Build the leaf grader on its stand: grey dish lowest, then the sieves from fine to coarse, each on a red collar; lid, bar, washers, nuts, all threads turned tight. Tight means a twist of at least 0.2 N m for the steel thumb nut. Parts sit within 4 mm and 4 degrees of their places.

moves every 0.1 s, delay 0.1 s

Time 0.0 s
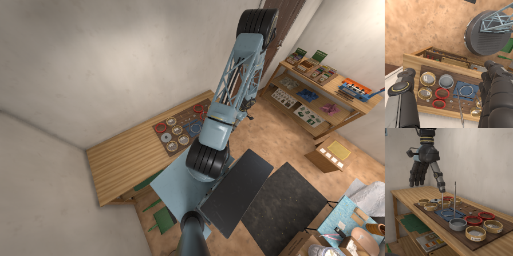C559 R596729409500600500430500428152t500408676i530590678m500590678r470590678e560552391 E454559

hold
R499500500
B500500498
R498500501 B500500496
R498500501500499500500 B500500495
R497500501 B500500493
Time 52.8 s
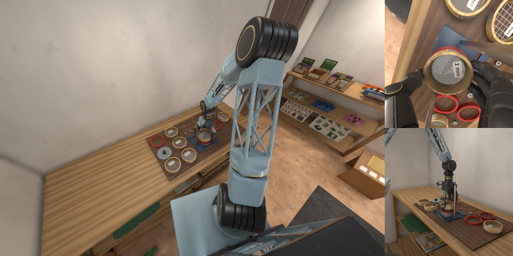C548 R526689414500600500412500548105t500434676i530557678m500562678r470556678e550524355 E483548

R500507500
R500510501
R500510501
R500508500
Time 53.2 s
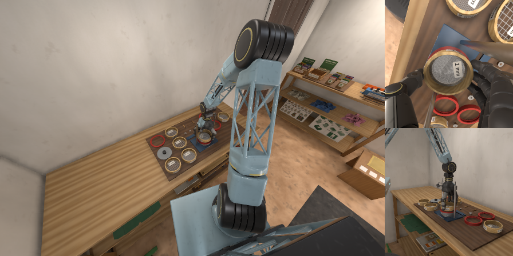C548 R526693414500600500412500548105t500434676i530557678m500562678r470556678e550525357 E483548

R500506499
hold
R500501500
hold
hold
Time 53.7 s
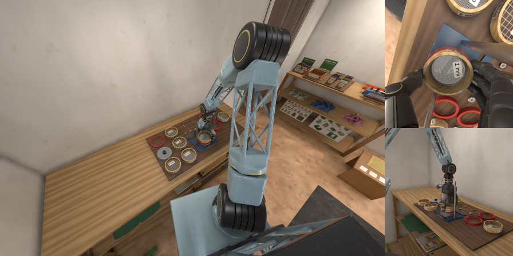C548 R526695414500600500412499548105t500433676i530556678m500562678r470555678e550527359 E483548

R500502500t500504501i500499500m500495501r500499500
Rt500501500i500500501m500500501r500501500
Rt500499500i500501500m500501500
Ri500501500
Rt500499500i500501500m500501500r500501500
R500499500t500499500i500502500m500501500r500502500
R500489500t500495500i500505500m500505500r500506500
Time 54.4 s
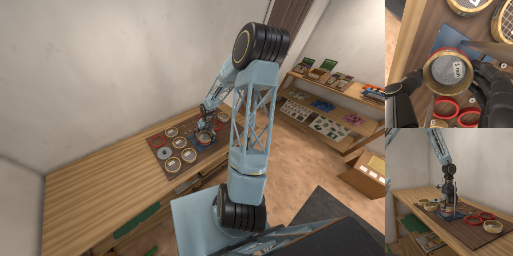C548 R526695414500600500412500548109t500432676i530558679m500564678r470556678e550527359 E483548

R500477500t500493500i500511500m500507500r500512500
R500462499t500493500i500512500m500509500r500513500
R500452500t500497500m500505500
R500447500m500501500
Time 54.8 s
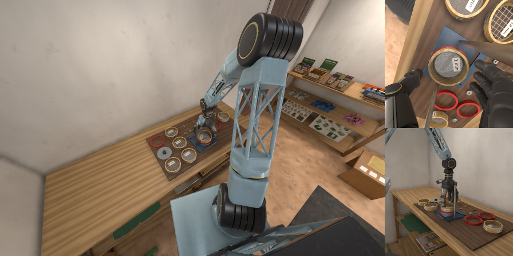C548 R526683414500600501412499548123t500426676i530569679m500572678r470568679e551522352 E483548

R500447500i500502499
R499446500
R497446500
R493447500
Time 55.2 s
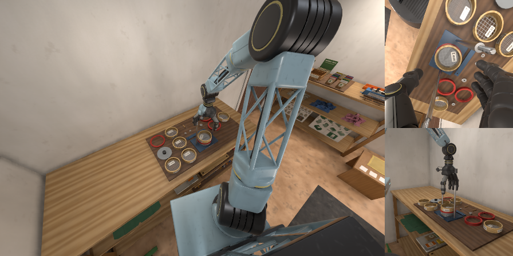C548 R525660414500600501412499548122t500426676i530571678m500572678r470571678e551512335 E483548

R486450500
R475455501
R465463501
R455475501
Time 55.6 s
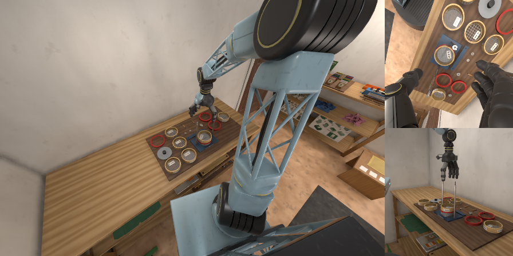C548 R517639414500600501412499548123t500426676i530572678m500572678r470571678e548506323 E483548

R449486500
R447496500
R446503500e489507519
R446506501
